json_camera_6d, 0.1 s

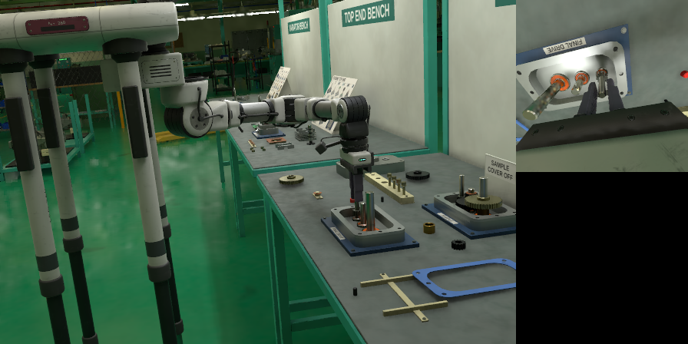R 256 61 1392, 9 97 23, -15 -22 96, 19. Base. Camera 1309, -9 -97 -23
{"arm": {"position": [0.256, 0.061, 1.392], "rotation": [-0.985, 0.120, -0.127, -0.151, -0.219, 0.964], "gripper": 0.019}, "base": [0.000, 0.000, 0.000]}

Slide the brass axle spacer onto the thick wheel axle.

{"arm": {"position": [0.255, 0.055, 1.390], "rotation": [-0.985, 0.119, -0.127, -0.151, -0.220, 0.964], "gripper": 0.019}, "base": [0.000, 0.000, 0.000]}
